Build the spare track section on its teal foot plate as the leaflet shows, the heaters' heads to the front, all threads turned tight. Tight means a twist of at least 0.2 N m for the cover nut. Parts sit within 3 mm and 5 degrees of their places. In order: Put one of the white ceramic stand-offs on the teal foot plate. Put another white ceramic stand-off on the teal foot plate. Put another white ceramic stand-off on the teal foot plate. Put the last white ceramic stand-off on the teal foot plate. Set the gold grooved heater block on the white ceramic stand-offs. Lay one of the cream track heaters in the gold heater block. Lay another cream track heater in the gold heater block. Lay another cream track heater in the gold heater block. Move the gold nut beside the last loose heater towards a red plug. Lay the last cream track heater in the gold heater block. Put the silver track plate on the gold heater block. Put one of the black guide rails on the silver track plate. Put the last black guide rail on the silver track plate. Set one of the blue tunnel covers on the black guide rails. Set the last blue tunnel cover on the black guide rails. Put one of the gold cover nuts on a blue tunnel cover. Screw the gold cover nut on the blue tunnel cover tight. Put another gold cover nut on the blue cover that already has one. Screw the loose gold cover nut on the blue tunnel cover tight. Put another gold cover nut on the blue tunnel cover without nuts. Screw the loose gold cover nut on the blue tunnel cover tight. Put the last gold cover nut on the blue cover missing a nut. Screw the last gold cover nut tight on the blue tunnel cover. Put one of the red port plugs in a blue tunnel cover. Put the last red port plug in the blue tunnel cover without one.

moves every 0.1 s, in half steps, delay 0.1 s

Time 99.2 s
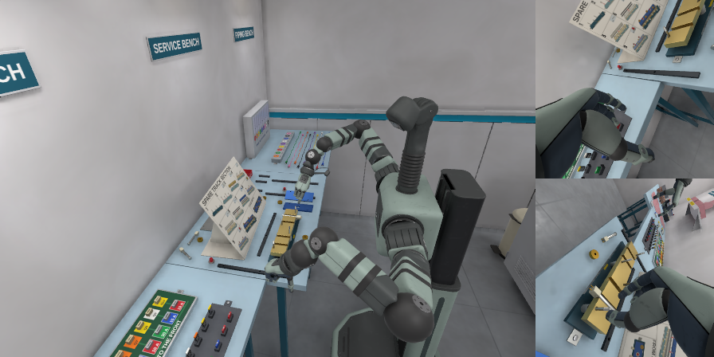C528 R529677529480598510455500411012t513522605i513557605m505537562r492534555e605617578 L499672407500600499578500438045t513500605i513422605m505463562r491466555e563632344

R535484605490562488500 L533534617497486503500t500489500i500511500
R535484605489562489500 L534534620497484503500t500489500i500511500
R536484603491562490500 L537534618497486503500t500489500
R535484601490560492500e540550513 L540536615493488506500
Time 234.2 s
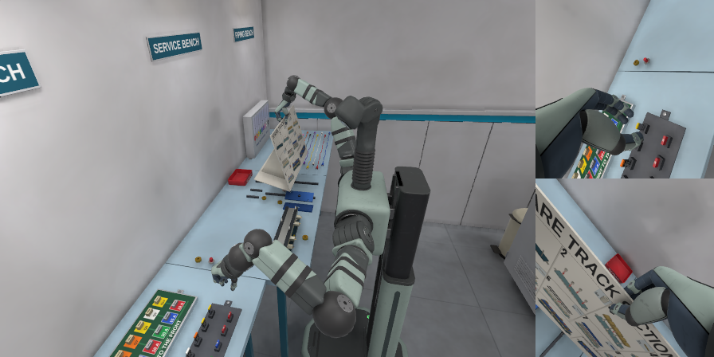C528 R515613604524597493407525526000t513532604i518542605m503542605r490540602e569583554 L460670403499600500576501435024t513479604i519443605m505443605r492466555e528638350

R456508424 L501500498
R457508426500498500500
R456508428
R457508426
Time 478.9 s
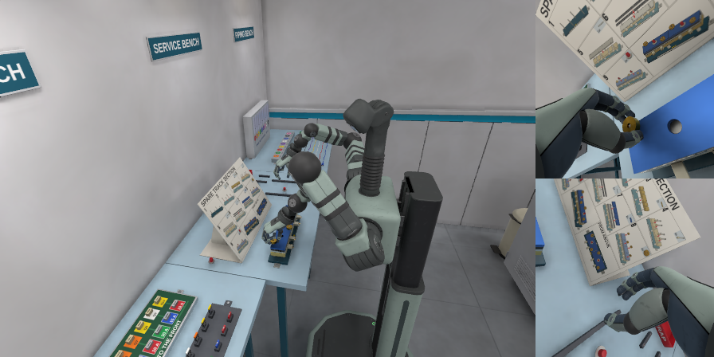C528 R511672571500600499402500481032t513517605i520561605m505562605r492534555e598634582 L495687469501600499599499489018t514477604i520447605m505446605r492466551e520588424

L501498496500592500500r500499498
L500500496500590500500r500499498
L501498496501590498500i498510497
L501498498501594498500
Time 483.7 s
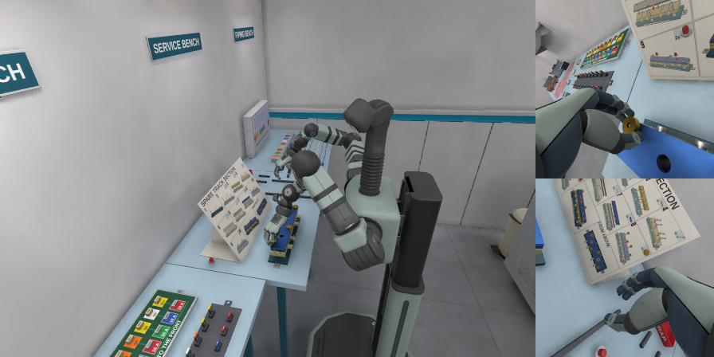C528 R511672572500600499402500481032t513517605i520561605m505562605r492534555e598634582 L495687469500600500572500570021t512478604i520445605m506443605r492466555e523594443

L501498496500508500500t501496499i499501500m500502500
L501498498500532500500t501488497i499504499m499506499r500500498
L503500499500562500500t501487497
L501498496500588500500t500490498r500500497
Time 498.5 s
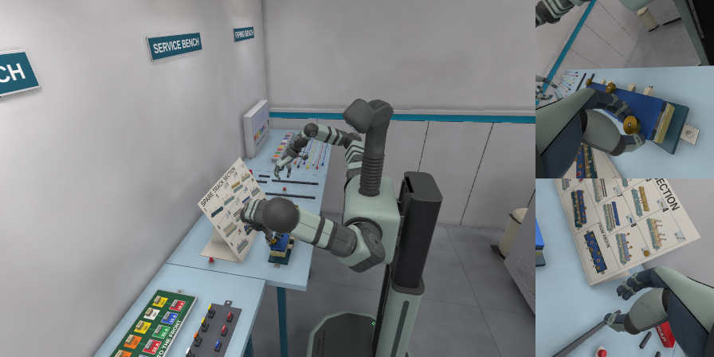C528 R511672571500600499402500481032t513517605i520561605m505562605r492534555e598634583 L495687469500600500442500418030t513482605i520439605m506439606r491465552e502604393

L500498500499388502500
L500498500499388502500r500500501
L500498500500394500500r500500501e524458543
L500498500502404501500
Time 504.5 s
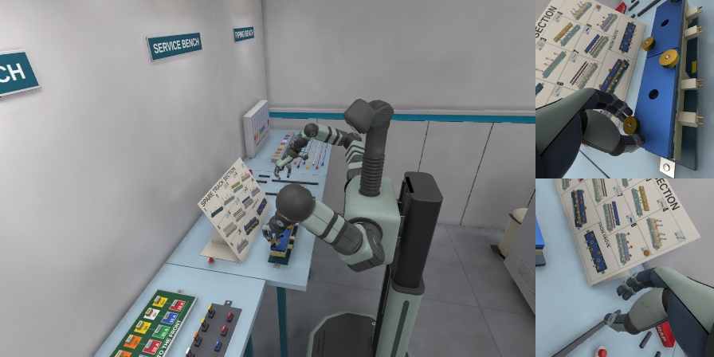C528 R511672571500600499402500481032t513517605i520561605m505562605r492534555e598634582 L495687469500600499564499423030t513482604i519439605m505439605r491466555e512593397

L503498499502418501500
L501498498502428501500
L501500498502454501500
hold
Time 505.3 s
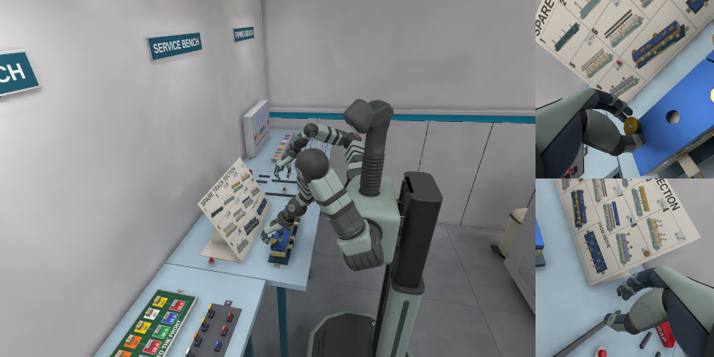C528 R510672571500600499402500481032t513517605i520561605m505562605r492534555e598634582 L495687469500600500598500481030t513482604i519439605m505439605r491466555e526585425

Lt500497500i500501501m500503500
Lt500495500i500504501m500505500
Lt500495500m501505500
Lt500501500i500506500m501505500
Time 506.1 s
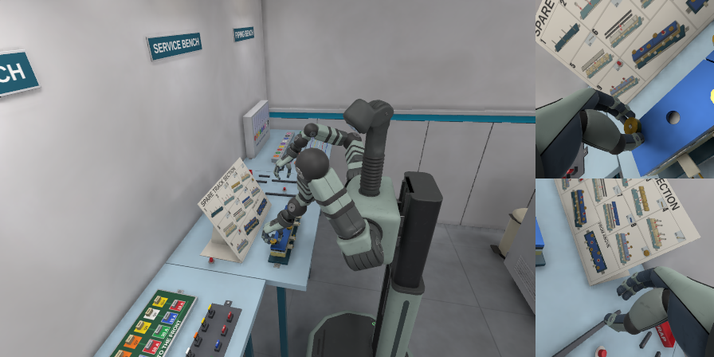C528 R510672571500600499402500481032t513517605i520561605m505562605r492534555e598634582 L495687469500600500598500481021t513480605i520447606m505446606r491466555e526585425

Lt502480494i499508496m499510496r500500498
Lt502476492i498511495m499512495
L503500497500508500500t501480494i498510496m499510496r500500498e486504491
L501500496500526500500t501482494r500500498
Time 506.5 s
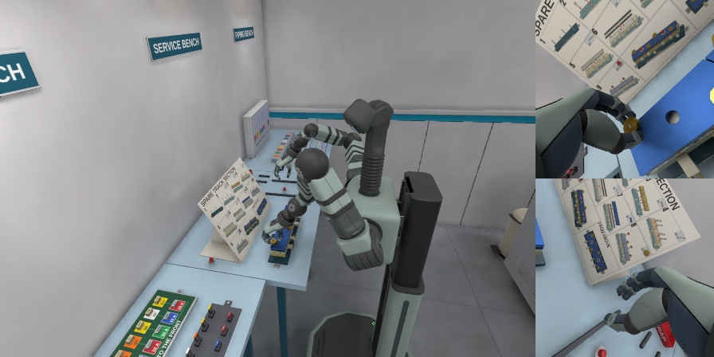C528 R511672571500600499402500481032t513517605i520561605m505562605r492534555e598634582 L495687469500600500598500480017t513477604i520448605m505447605r491466554e526585425

L501500496501546498500t501480493i498511496m500511495r500500498
L502500494501562498500t501479493i498512496r500500498
L502500494500572500500t501478492m500512495r500500498
L501500496500576500500t501475490i498514494m500513494r500500498
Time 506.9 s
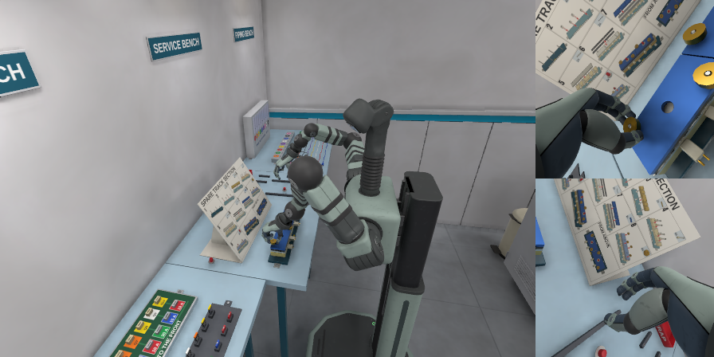C528 R511672571500600499402500481032t513517605i520561605m505562605r492534555e598634582 L495687469500600500587500451017t514477604i520448605m505447605r491466551e518587412

L501500496500578500500t501474490i498515494r500499498
L501500496500578500500t500474490r500499498
L501500496500578500500r500499498
L501500496500578500500
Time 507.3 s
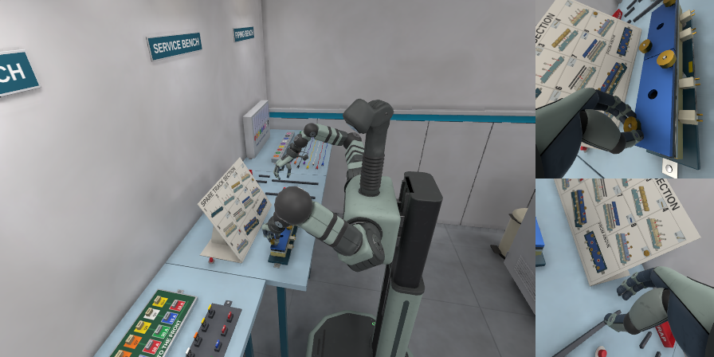C528 R510672571500600499402500481032t513517605i520561605m505562605r492534555e598634582 L495687469500600500546500411016t514477604i521449605m506447605r491465549e509597391

L500500496500578500500e477538476
L499500497501578498500
L499500497501578498500
L499500497500578500500
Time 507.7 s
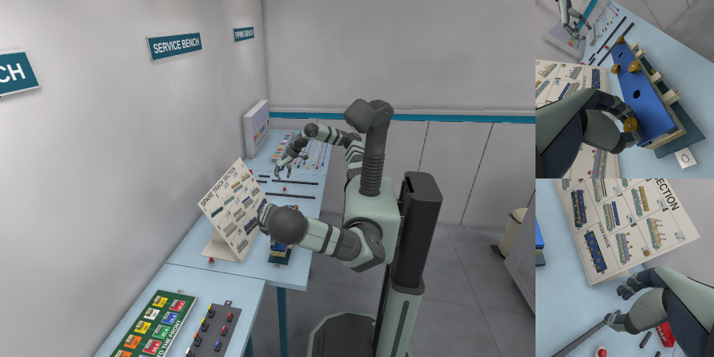C528 R511672571500600499402499481032t513517605i520561605m505562605r492534555e598634582 L495687469500600500482500402017t514477604i521449605m506447605r491465547e504605386

L498500499500572500500
L498500499500560500500
L496498499500544500500
L499498497500522500500
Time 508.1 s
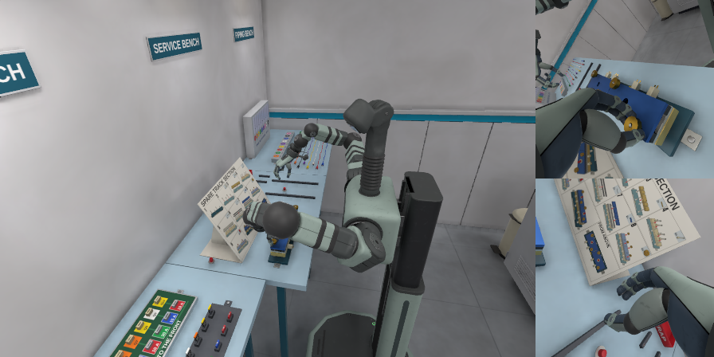C528 R511672571500600499402500481032t513517605i520561605m505562605r492534555e598634582 L495687470499600501438500422016t517477604i521448605m506448605r491465547e502605394

L499500497
Lt495474489i496515494r500499499
hold
L499498497498508499500
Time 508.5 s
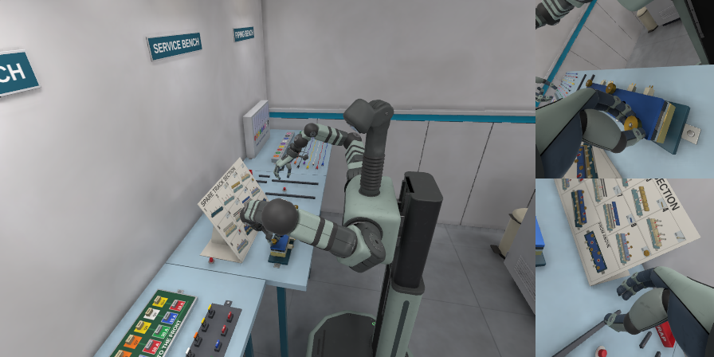C528 R511672571500600499402500481032t513517605i520561605m505562605r492534555e598634582 L495687470499600501433501426016t518477604i520447605m506448605r491464547e501605395

L498498499498524499500t494475490
L498500499500538500500
L498500499500544500500
L498498499499538502500t492475490m499511495
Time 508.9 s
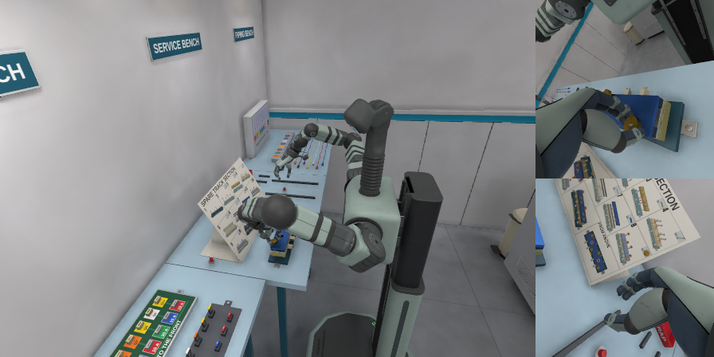C528 R511672571500600499402500481032t513517605i520561605m505562605r492534555e598634582 L495687470500600501417501444016t518476604i520447606m506448605r491464546e501604402

L498498499499520502500
hold
hold
Lt495485495i499510497m500507497
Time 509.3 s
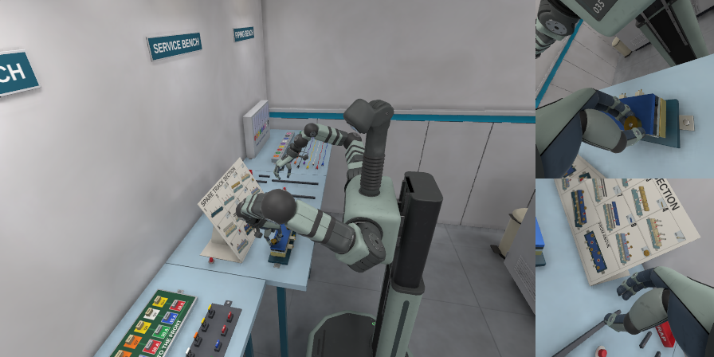C528 R511672571500600499402500481032t513517605i520561605m505562605r492534555e598634582 L495687469500600501413500451016t518476604i519447606m506448605r491464546e501603404

Lt499497500i500502500m500501500
Lt500501500i500499500m500499500
hold
L501500498t498501500m500499500
Lt498501500i500500499
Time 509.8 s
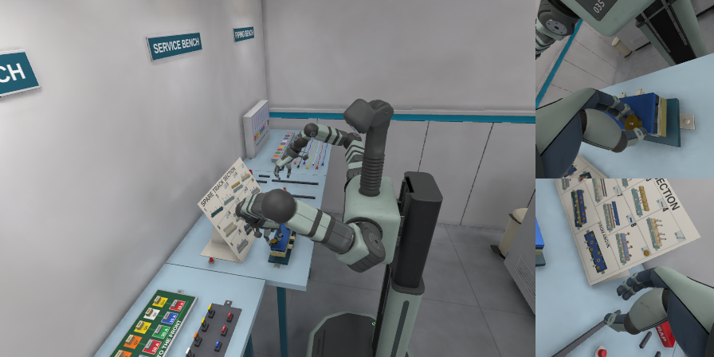C528 R511672571500600499402500481032t513517605i520561605m505562605r492534555e598634582 L495687470500600501413500451020t520478604i520444606m506447605r491464546e501603404

Lt499504500i499497500m500496500
Lt496508500i499492500m500490500r500501504
Lt495507500i500492500r500502505
Lt496503500i501496499r500502506
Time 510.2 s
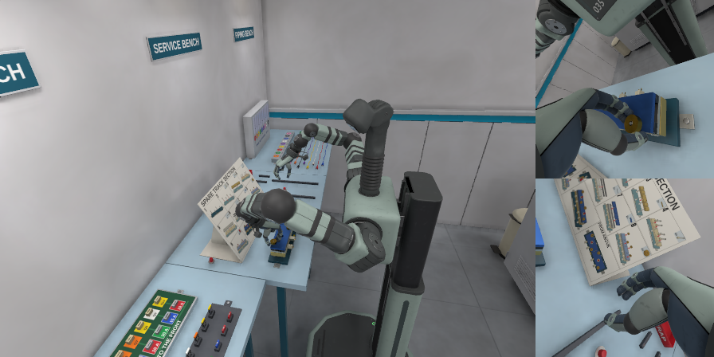C528 R510672571500600499402500481032t513517605i520561605m505562605r492534555e598634582 L495687470499600501413500451032t517484604i519439606m506440605r491465549e501603405

Lt497500500m500499500r500501505
hold
L501498496500492500500t499499500r500500502
L502498494500470500500
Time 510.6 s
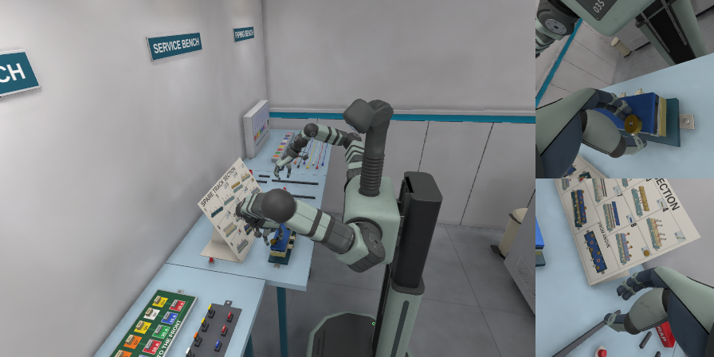C528 R510672571500600499402500481032t513517605i520561605m505562605r492534555e598634582 L495687470500600500414500449036t513485604i520437605m506437605r491466555e501603404

L505500493500450500500r500500501e497512445
L504500495500442500500
L501498496500452500500
L501498498500474500500
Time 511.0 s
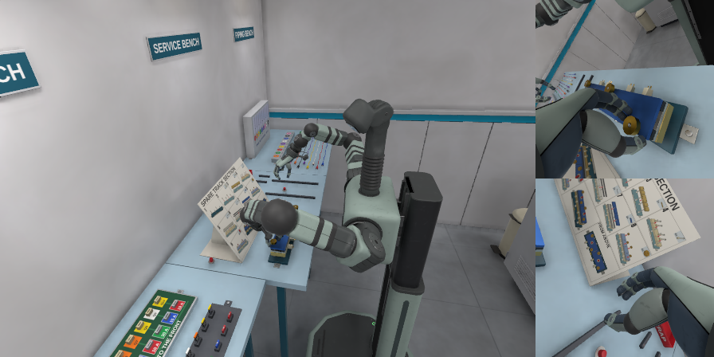C528 R510672571500600499402500481032t513517605i520561605m505562605r492534555e598634583 L495687469500600500436500423035t513485604i520437605m506437605r491466555e501605395

hold
hold
hold
L503500497502502501500t499497500i500502500m500502500
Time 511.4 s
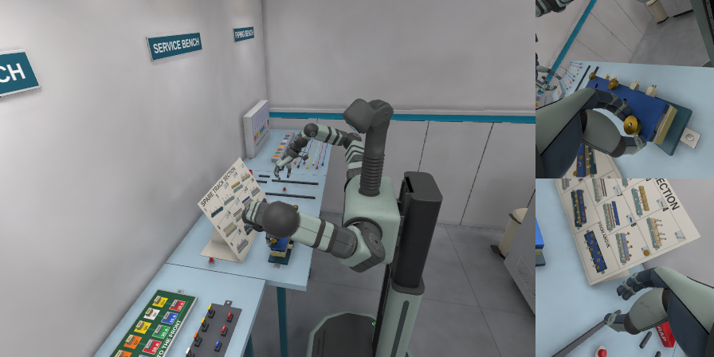C528 R510672571500600499402500481032t513517605i520561605m505562605r492534555e598634583 L495687469500600500441500419035t513485604i520437605m506437605r491466555e502605392

L503500499502504501500t500496499i500501500
Lt501485497i499507499m499507498r500500498
Lt500499500i500502500m500503500r501500500
Lt499504501i500503501m500504501r500500501
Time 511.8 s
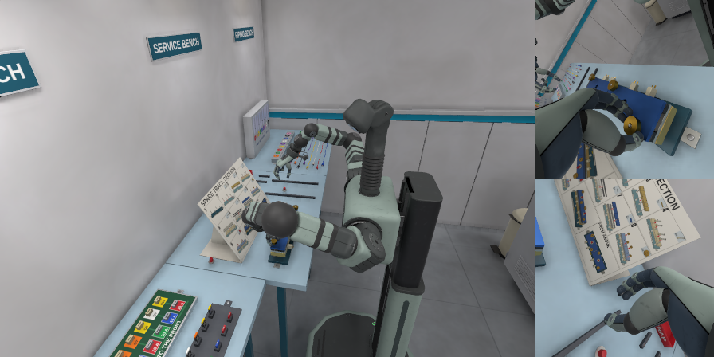C528 R510672571500600499402500481032t513517605i520561605m505562605r492534555e598634583 L495687469500600501440500420024t513478603i520441604m505442604r491466555e502605393

Li500502501m500503501r500500501
Li500504500m500505500
Lt500501500i500505500m500506500
Li500505500m500505500
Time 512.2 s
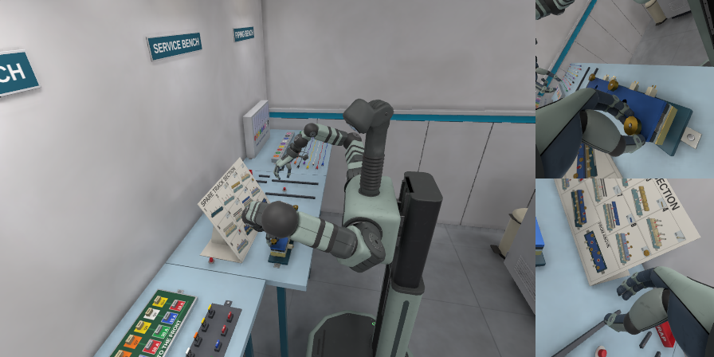C528 R511672571500600499402500481032t513517605i520561605m505562605r492534555e598634583 L495687470500600501440500420025t512483604i520444605m505446605r492466556e502605393

Li500505500m500500499
Lt500497500i500502500m500503499
Lt501483496i499507497m500509496r500500498
Lt503471490i498514494m499516493
Lt504467486i497517493m499518491r500500497
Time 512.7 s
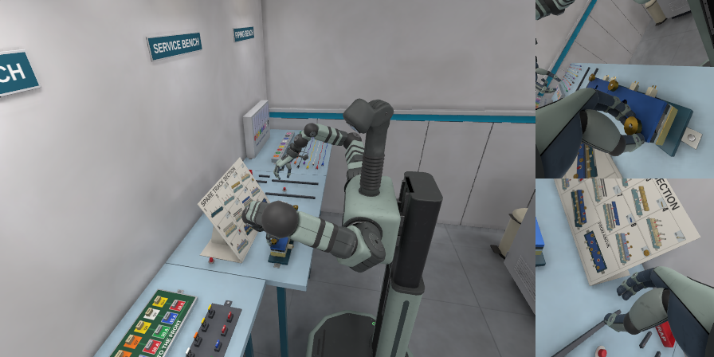C528 R511672571500600499402500481032t513517605i520561605m505562605r492534555e598634583 L495687470500600501440500420019t513479604i520448605m506448605r492466554e502605393

Lm499518490
L501498496500502500500t503468486i497517493m498519490r500500498
L499498497500514500500r500500498
L501498498500532500500i497518493m502516492r500500498
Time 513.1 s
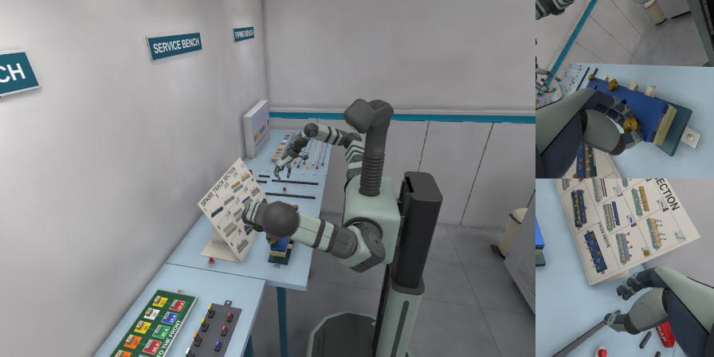C528 R511672571500600499402500481032t513517605i520561605m505562605r492534555e598634582 L495687469500600501440500420016t513477604i520448605m502450604r492466552e502605393

L501498496500548500500
L503498497500558500500t500468486i497519492r500500498
L503500499500562500500
L503500497500564500500t495469486i500521491m501514493r500499498
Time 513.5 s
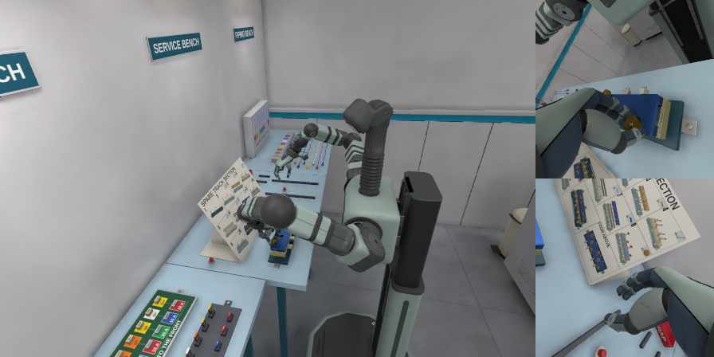C528 R510672571500600499402500481032t513517605i520561605m505562605r492534555e598634583 L495687470500600501417500444015t519477604i517446606m503452604r492466550e501604402

L501498496500564500500t491469486
L501498498500562500500
L503500497500552500500t491470486m501511494r500499499
L505498493500540500500i496523491m501507496
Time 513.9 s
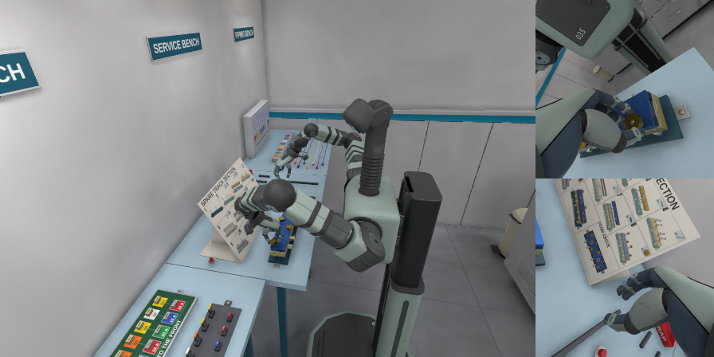C528 R510672572500600499402500481032t513517605i520561605m505562605r492534555e598634583 L495687471500600500400500492011t516475604i521445606m503459602r492465548e504602420

L502498494500524500500i495523490m502502499r500499499
hold
Lt503472487i488526489m501508497
Lt511476488i495524491m499511494
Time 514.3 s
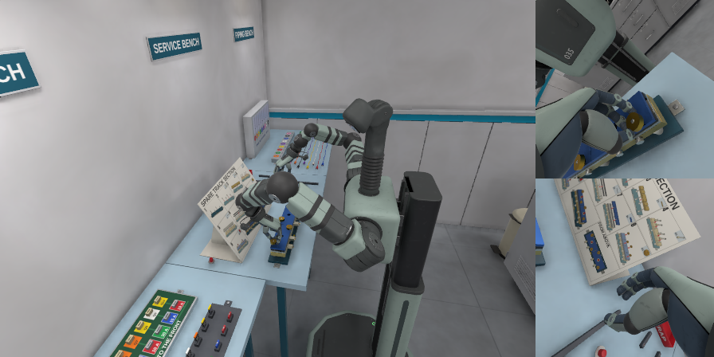C528 R511672572500600499402500481032t513517605i520561605m505562605r492534555e598634583 L495687471501600500400501507001t504466600i521445606m505460602r492464547e505601424

L495498492501502503500t512482491
L492500493499516502500t512481491i494521491m501515491
L493500491499532502500m499517490
L493500491499540502500t511481490i493522491
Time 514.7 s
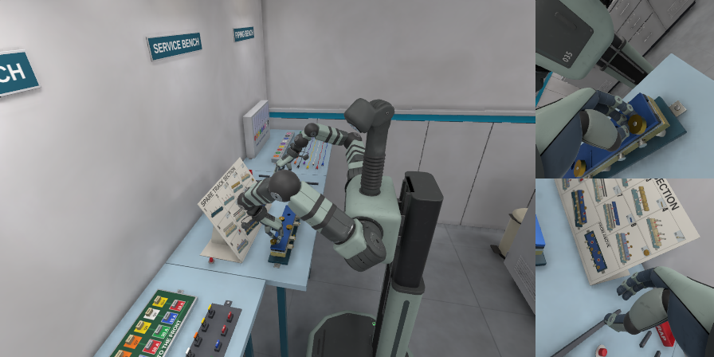C528 R511672572500600499402499481032t513517605i520561605m505562605r492534555e598634582 L496687471501600500401500513000t505460598i523450606m505457605r492464547e506601426

L493500491500540500500t511480489i494524490
L490500492502524501500t511481490m498519489
L485502494501508503500i495522490
Lt510480489i495522490m498520488
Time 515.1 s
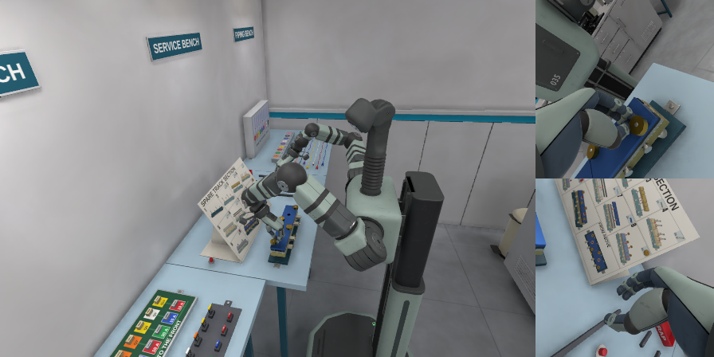C528 R511672571499600499402499481032t513517605i520561605m505562605r492534555e598634582 L497687470501600500408501539000t506459599i520452606m505456606r492464547e511600435

L485500494
Lt510481490i495522490
Lt508491496i497514494m499512492r500501502
Lt507511503i500496499m500494498r500501504
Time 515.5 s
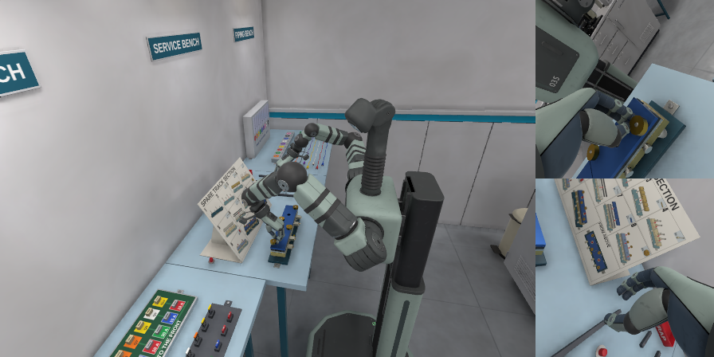C528 R511672571500600499402499481032t513517605i520561605m505562605r492534555e598634582 L497687470501600500408501540000t506458599i520452607m505455607r492464547e511600435

Lt505525505i501486499m501486498r500500506
Lt505528505i501486499m503485499r500500506
Lt507534506i500488499m501488500r500501504
Lt509538506i499496499r500501503
